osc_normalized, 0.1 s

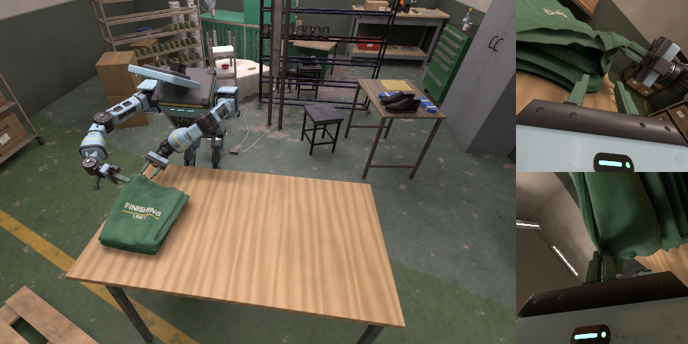R 711 -103 153, 20 97 -16, -35 -8 -93, 4. L 597 -75 104, 96 -20 -18, -11 -91 41, 46. Base. Camera 1582 641 1045, -75 -10 -65, -14 99 1

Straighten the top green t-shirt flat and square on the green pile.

[0.000, 0.000, 0.000, 0.000, 0.000, 0.000, 0.92, 0.019, -0.001, 0.012, 0.093, -0.025, -0.007, 0.16, 0.000, 0.000, 0.000]
